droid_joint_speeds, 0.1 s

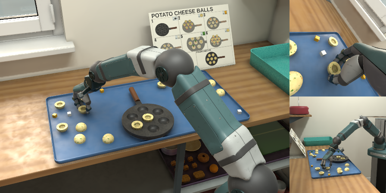R joints 12 46 75 22 0, 753 -134 27, 0 0 -100, 98 -21 0, 35, tips 15 21 124, 24 71 125, 7 71 125. Torso joints 489. Base. Camera -2 562 775, 46 -68 -57, -83 -56 1

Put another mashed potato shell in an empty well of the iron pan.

[0.00, -0.10, -0.05, 0.16, 0.00, 0.79, 0.000, 0.000, 0.000, 0.000, 0.000, 0.000, 0.000, 0.000, 0.000, 0.000, 0.000, 0.000, 0.00]
